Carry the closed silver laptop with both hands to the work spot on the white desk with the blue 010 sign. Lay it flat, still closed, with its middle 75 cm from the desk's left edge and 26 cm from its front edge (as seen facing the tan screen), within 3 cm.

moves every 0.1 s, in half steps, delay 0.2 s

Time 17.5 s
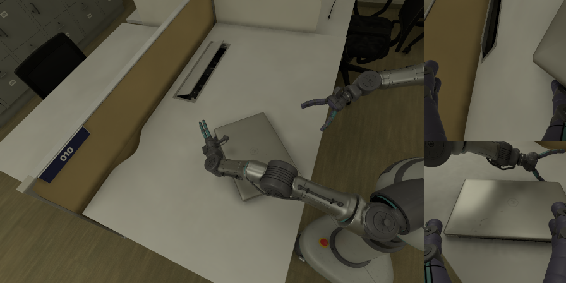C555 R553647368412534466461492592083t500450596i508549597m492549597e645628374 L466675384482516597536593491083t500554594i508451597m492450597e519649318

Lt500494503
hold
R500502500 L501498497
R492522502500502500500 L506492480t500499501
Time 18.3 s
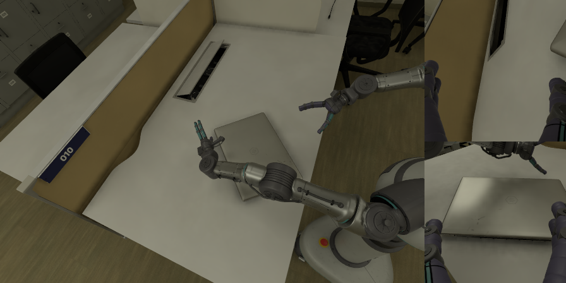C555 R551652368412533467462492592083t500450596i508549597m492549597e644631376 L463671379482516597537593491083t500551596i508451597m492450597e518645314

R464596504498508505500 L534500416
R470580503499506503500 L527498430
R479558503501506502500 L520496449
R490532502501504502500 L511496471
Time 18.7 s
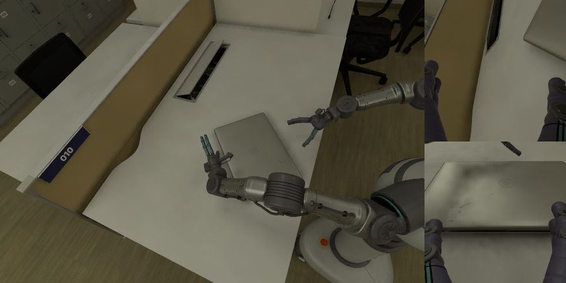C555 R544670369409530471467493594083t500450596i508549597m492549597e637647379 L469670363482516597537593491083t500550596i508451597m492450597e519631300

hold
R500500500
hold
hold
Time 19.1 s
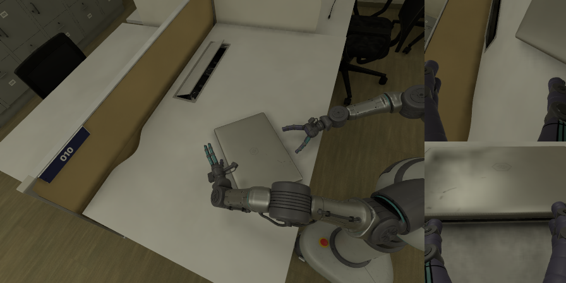C555 R541681370408529474470492595083t500450596i508549597m492549597e634654378 L473670354482517597537593491083t500550596i508451597m492450597e520628295

hold
R500502500 L502500499
R501506497 L503504496e501500506
R501508497 L503504496
R501510497500498500500 L503504496
R503512496 L502506495
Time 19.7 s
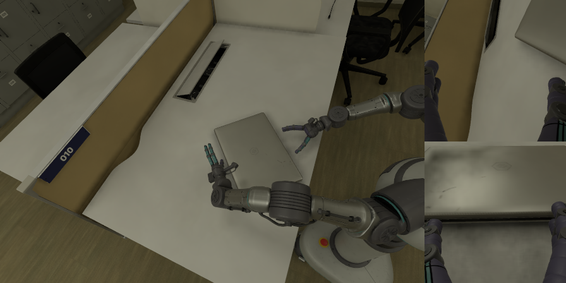C555 R541681370408529474470492595083t500450596i508549597m492549597e634655378 L473670354482517597537593491083t500550596i508451597m492450597e520628295

R503510496 L502508495502498499500
R501508497 L501508497
R500508500 L499508498
R500506500 L499510498
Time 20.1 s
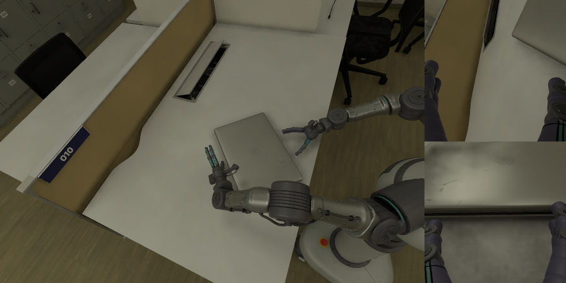C555 R541683369408529473469492595083t500450596i508549597m492549597e634657379 L473672353482516597537593491083t500550596i508451597m492450597e520628295

R500506500 L500512500
R502506499 L500512500
R502506499 L500510500
R500508500 L502510499
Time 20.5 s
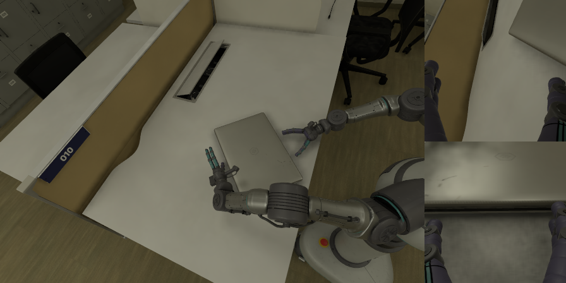C555 R541685369408529473469492595083t500450596i508549597m492549597e634658378 L473674353482516597537593492083t500550596i508451597m492450597e519630295

R500510500 L502510499
R500512500 L500512500
R500512500 L500512500
R500512500 L500512500t500502499
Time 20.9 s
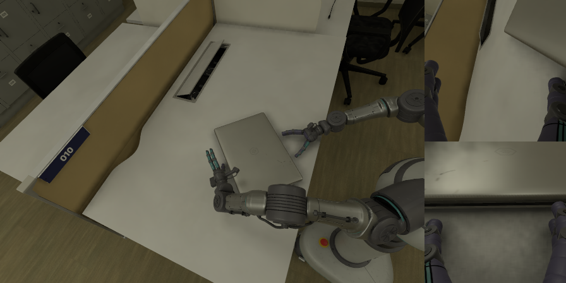C555 R541687369408529473469492595083t500450596i508549597m492549597e634659378 L473676353482516597537593492083t500550596i508451597m492450597e518631295

R500500500500500500500 L498500501t500505498
Lt500507497
Lt500508496
hold
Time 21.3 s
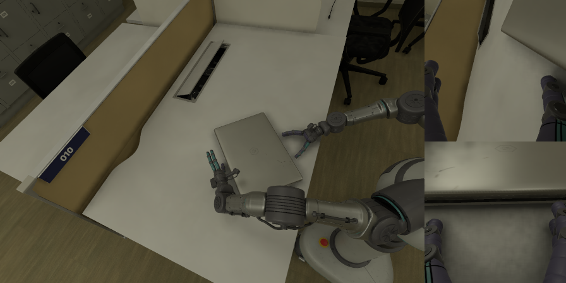C555 R541688369408529472469493595083t500450596i508549597m492549597e634660378 L473678353482516597537592492083t500545598i508451597m492450597e518632295

Lt500508496
hold
L502500499t500508496
R492498497 L510500502t500509496
R481494493 L518498505
R477494493 L522498505t500509496
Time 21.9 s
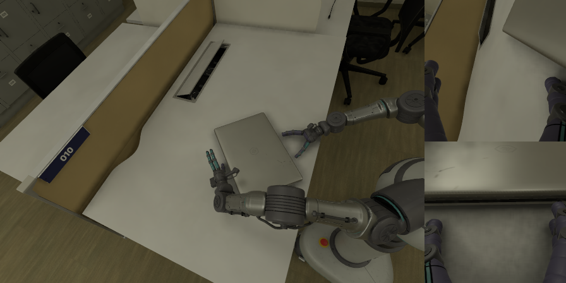C555 R541688369408529473469493595083t500450596i508549597m492549597e634660378 L473677353482516597537593492083t500547597i508451597m492450597e518632295

R480496494 L522500505
R484498494 L518502505
R489500496 L519500507t500509496
R489500496 L516498506
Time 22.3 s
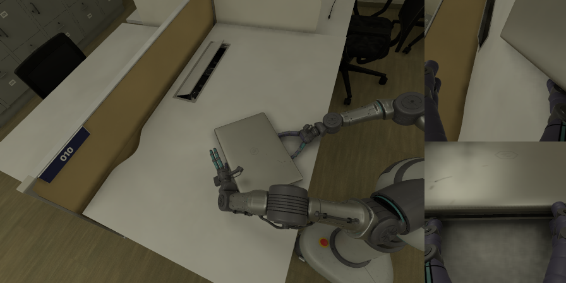C555 R537687368408529473469492595083t500450596i508549597m492549597e630660377 L477677353481516597537593492083t500548596i508451597m492450597e519630294

R490498493t500504502 L513496505t500511495
R490490493 L511488506t500512494
R493480494t500507503m500495502 L511476504t500512494
R493466494t500509504m500495502 L511466504
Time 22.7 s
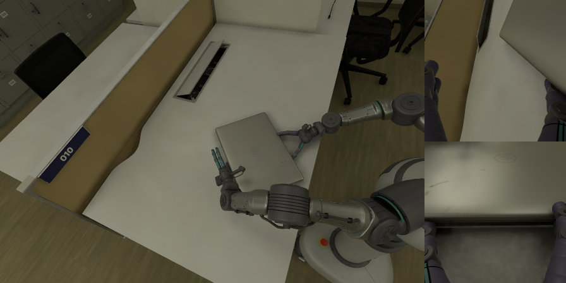C555 R536686368408529473469492595083t500446594i508550597m492553595e629659376 L478677354481516597535593491083t500548597i508451597m492450597e519629294

R493460494t500511505m500495502 L512458503
R491470495t500513506m500496502 L511466504t500500499
R491484495t500515506 Lt500498501
Rt500516507m500495502 Lt500496502
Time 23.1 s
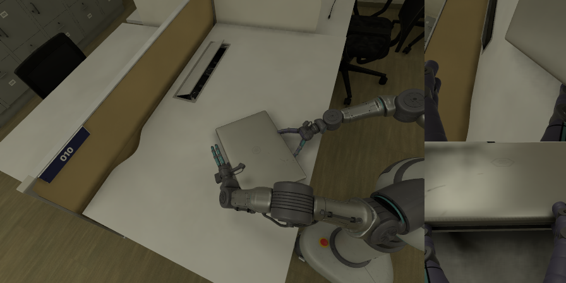C555 R536681368409530472469493595083t500443592i508550597m492551596e630655376 L478672354481517597534594491083t500559592i508451597m492450597e521625294

Rt500518507 Lt500495503
Rt500519507 Lt500494504
Rt500520507m500493503 Lt500493504
Rt500521507 Lt500493503
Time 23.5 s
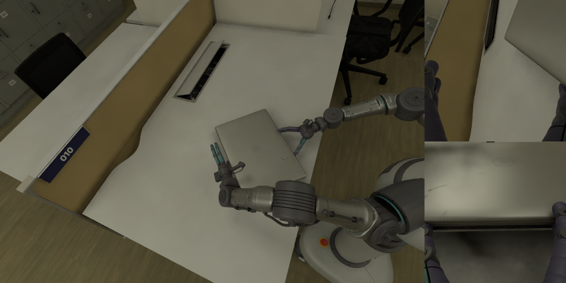C555 R536680368409530472469493595083t500443593i508550597m492551596e630654376 L478670354481516597534594491083t500557592i508451597m492450597e522625294

Rt500521507
Rt500522507m500490504 Lt500496501
Rt500523507
R495492498t500523507m500488505 L512490507501502493500
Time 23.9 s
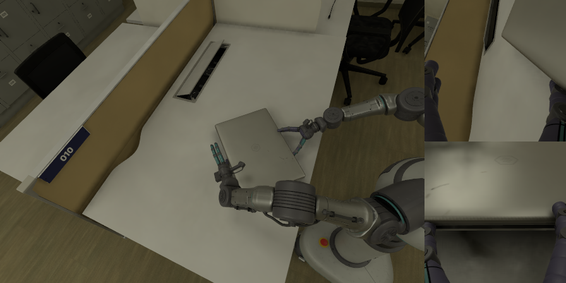C555 R536680368409530472468493595083t500446594i508550597m492553595e629654376 L478670354481516597534594491083t500551596i508451597m492450597e522625294

R500478513501504502500t500524507 L521478526501504493500
R508466532501508502500t500524507m500487505 L531464547503506492500t500497502
R517460550501510502500t500525507m500486505 L538458568503508492500
R523462558501512502500t500526507m500485505 L541460583503508492500
R525474563501512502500m500484505 L544474590503510492500t500499500e516494552
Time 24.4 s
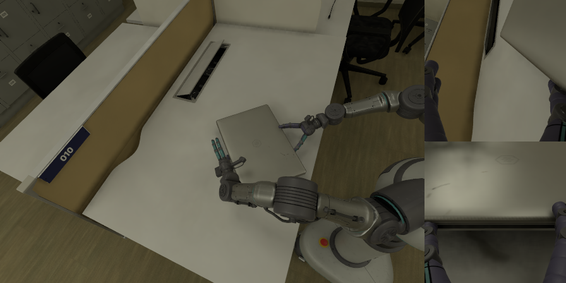C555 R538678370409530472469493595083t500447594i508550597m492553595e632652377 L479668357482517597534593490083t500550596i508451597m492450597e523623296

R525488563501512502500t500527506m500483505 L544486590501510493500t500501499
R525494563501512502500m500482506 L546492589501510493500
R523496564501512502500t500528506m500481506 L545492587503510492500t500501499
R524496566501512502500m500480506 L545492587503512492500
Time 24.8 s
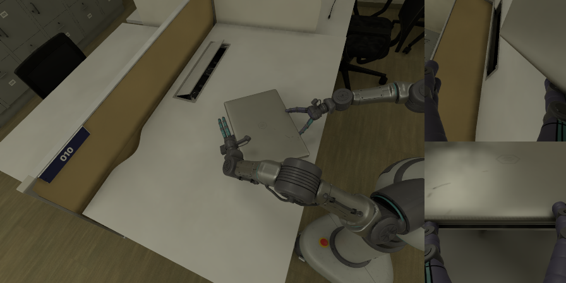C555 R545673385407530479476493597083t500447595i508550597m492554595e638649380 L486663377489517598533593487083t500548597i508451597m492450597e526622306

R524494566501512502500t500529506m500480506 L546492589503510492500
R523494564501512502500m500479506 L548492588503510492500
R523496564501512502500t500529505m500479506 L547494586501510493500t500499500
R523506564501514502500t500529505m500478506 L548502588500510491500
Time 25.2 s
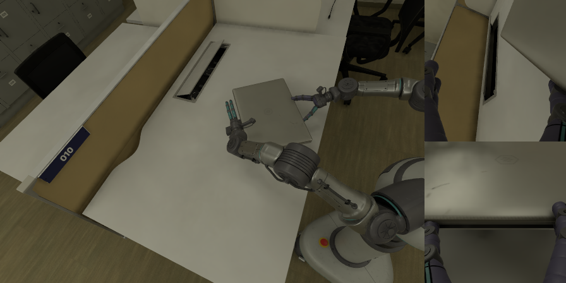C555 R553673400406530485482493598083t500448595i508550597m492552595e642650381 L493663395495517598532594485083t500550596i508451597m492450597e528627318

R522516561501512502500t500529505 L546512584502510490500
R514528549502510504500m500479505 L541526569502510490500t500498501
R504538533502508504500 L532534549
R496536515501506502500m500479505 L523532527
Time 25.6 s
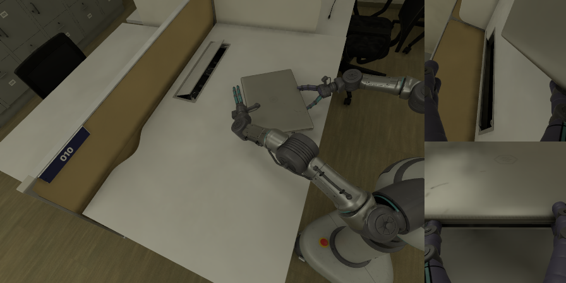C555 R560675414405530491489493599083t500450596i508550597m492551596e643654381 L500665413502517599531594483083t500551595i508451597m492450597e532637331

R490530502m500478505 L518526509
R488522497t500527504 L514518502
R487514495 L514512502
R487510495t500526505 L514508502
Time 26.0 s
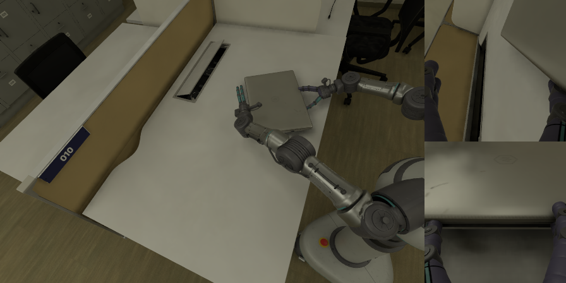C555 R563683419405530494491493599083t500450596i508550597m492550596e640660381 L502674420504517598531594483083t500550596i508451597m492450597e533648336

R487506495t500525505m500478505 L514504502
L514502502
Rt500524505
Rt500523505 L513498505501502493500t500503499
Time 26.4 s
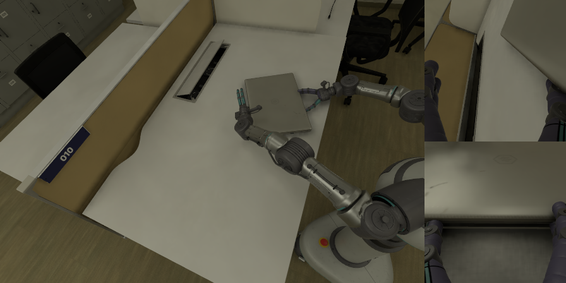C555 R563686419405529494492493599083t500451596i508550597m492550597e639662380 L502677419504517598531594483083t500548597i508451597m492450597e533650336

Rt500522505 Lt500504498
Lt500505498
R489504496 L511496504t500506497
R498504496t500521505m500479505 L500496504
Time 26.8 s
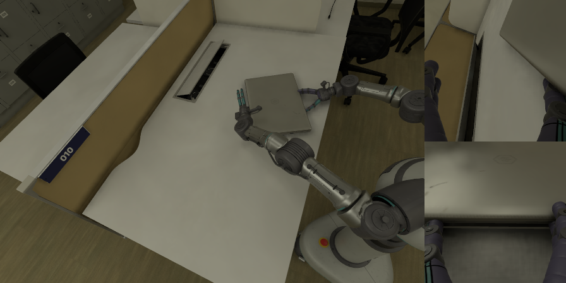C555 R563686419405529495492493599083t500451596i508550597m492549597e639662380 L502677419505517598530594483083t500546598i508451597m492450597e533651336

R509502496 L490496502t500507496
R515500491500504500500t500517503 L483496492
R517498483t500507500m500486502 L479494479500502496500
R514496469t500488497m500504499 L485494458
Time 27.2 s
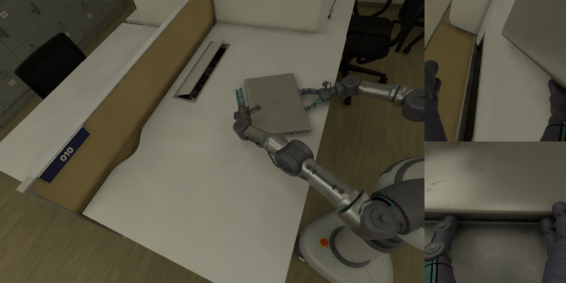C555 R564686419404529495492492599066t500466601i508550597m492538600e641662381 L501676420506516599532593483083t500550595i508451597m492450597e533654336

R511498457t500482496m500516497 L493496442t500501500e486428469
R509496447t500484496m500518496 L500496429t500498502e482424457
R507498439t500491497 L502498415t500497502e476430445
R503500439 L508502417
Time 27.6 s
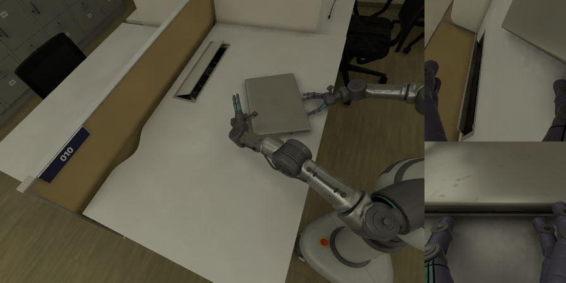C555 R567686411404529496494492599077t500457598i508550597m492540600e651659383 L498676410507516598533593483083t500553594i508451597m492450597e530646332

R495502452t500498499 L513504434
R489504467 L516504459
R483502483m500501499 L520502482
R480500496 L520502495
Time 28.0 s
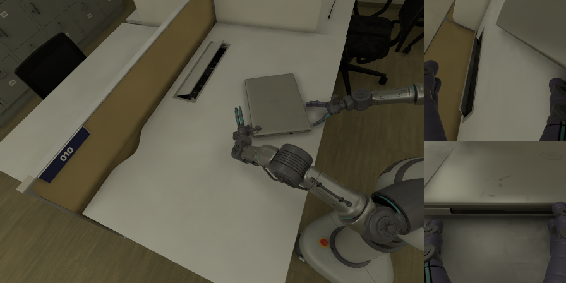C555 R567686400404529496494492600083t500451596i508550597m492548597e658658384 L500676394506516599534593483083t500551596i508451597m492450597e526634321

R480498500 L518500500
R484498503 L516498506
R481498511 L511496519
R476498524500502500500t500503502m500498501 L504496536
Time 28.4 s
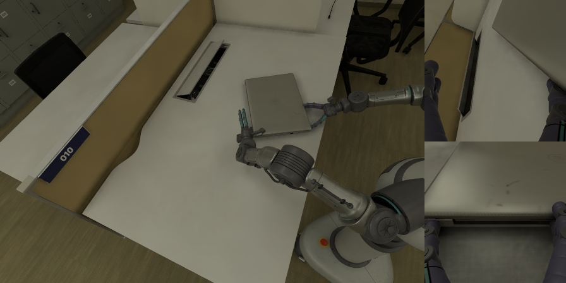C555 R564686399404529496494492599083t500449595i508550597m492550596e655658384 L503676393506516598533593482083t500549596i508451597m492450597e526631319

R471500542t500506503 L495498555502502495500
R467500553498502501500t500508504 L490498569501504493500t500501500
R466500555498504501500t500509504m500499501 L488498569501504493500
R470500549t500510505 L492498563
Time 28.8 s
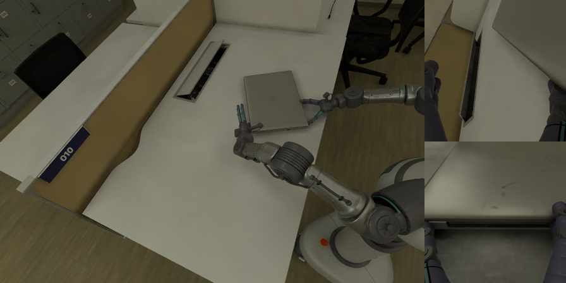C555 R561686406405530497495492600083t500444593i508550597m492550596e650658383 L501676400507517598531593482083t500550596i508451597m492450597e527634323

R474500539t500511505 L496498553
R479500525t500513505m500498501 L502498537503502492500
Rt500513505 L507498521
Rt500514506
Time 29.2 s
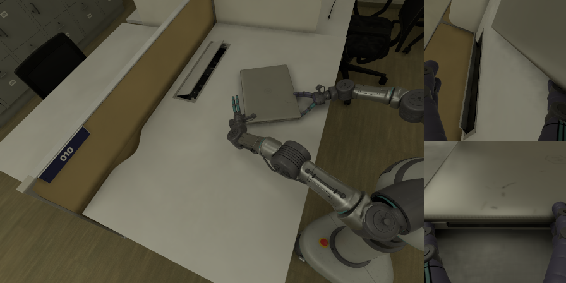C555 R557686416404530498496492600083t500445594i508550597m492550596e638661380 L497676411508517598530593481083t500550596i508451597m492450597e529646331

Rt500515506 L512498507t500502499
Rt500516506
R494500496t500517506m500496502 L507498506
R504500498t500518506 L498498505t500503498
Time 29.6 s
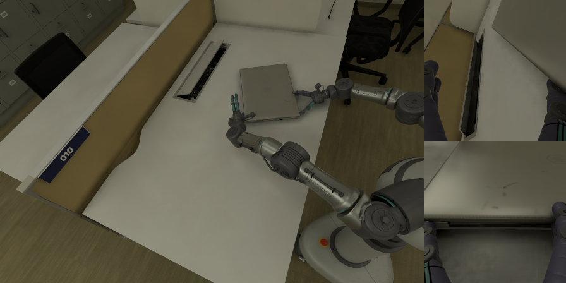C555 R557686417404530498495492600083t500446594i508549597m492551596e635662379 L497676412508517598530593481083t500549597i508451597m492450597e529650332

R514498496m500494502 L489496501
R519494489500504500500t500514504 L482492491
R519480480t500505501m500498500 L481482478t500501500
R520462471t500492497m500502499 L482462471t500499501
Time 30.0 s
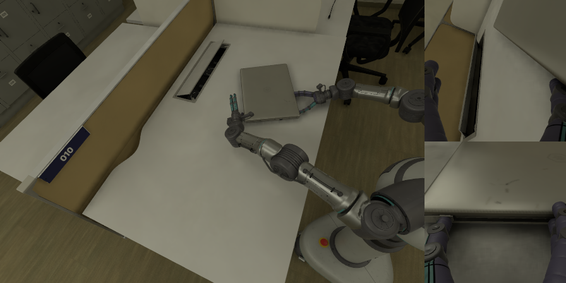C555 R558686417404529498495492600080t500457599i508549597m492549597e638662380 L495676412509516598532593482083t500551595i508451597m492450597e529653333

R518446463t500488496m500503499 L485446463
R516434453t500489497 L487434453
R512430446 L490430445
R511434442 L493434442e503428459
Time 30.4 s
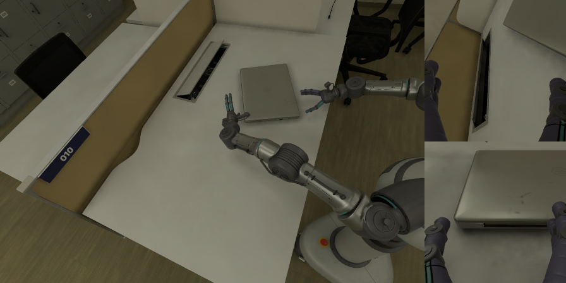C555 R562677410404529499497492600083t500454597i508549597m492548597e649654383 L491667405509516598533592482083t500551596i508451597m492450597e527645329

R510444445 L493444446
R507456455 L494454454
R505470469 L496470469
R502486486 L498486486
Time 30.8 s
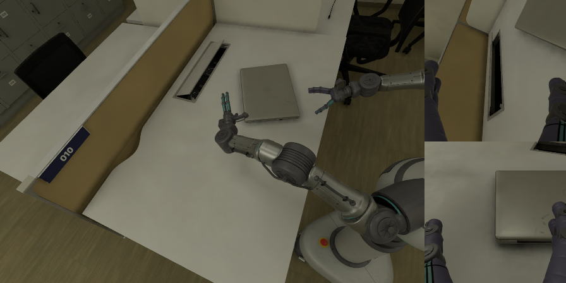C555 R565664398404529499497492600083t500450596i508549597m492549597e657641381 L489654394509516598533593482083t500551596i508451597m492450597e527630320

R500496496
hold
hold
hold
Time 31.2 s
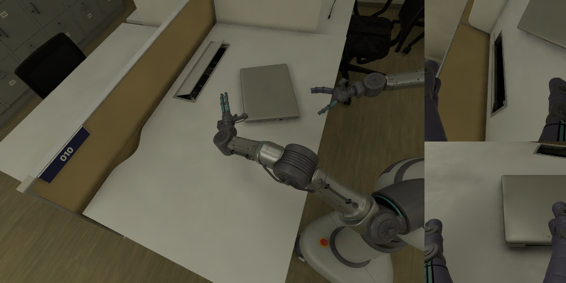C555 R565661395404529499497492600083t500450596i508549597m492549597e658637380 L489651391509516598533592482083t500551596i508451597m492450597e527627316

hold
hold
hold
hold
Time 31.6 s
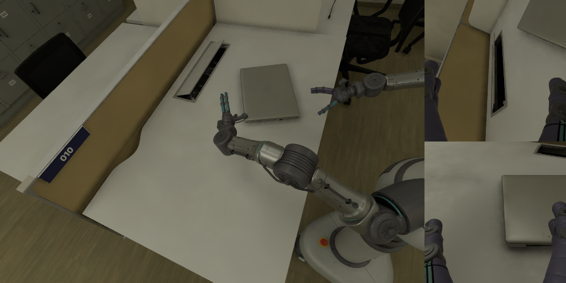C555 R565661395404529499497492600083t500450596i508549597m492549597e658637380 L489651391509516598533592482083t500551596i508451597m492450597e527627316

hold
hold
hold
hold
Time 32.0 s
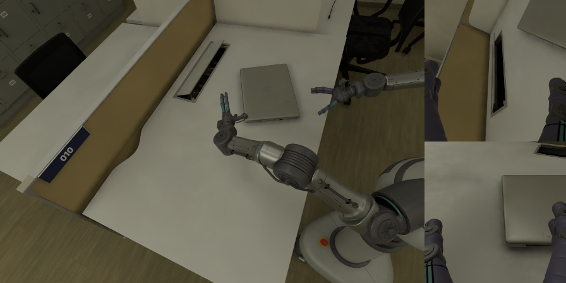C555 R565661395404529499497492600083t500450596i508549597m492549597e658637380 L489651391509516598533592482083t500551596i508451597m492450597e527627317

done
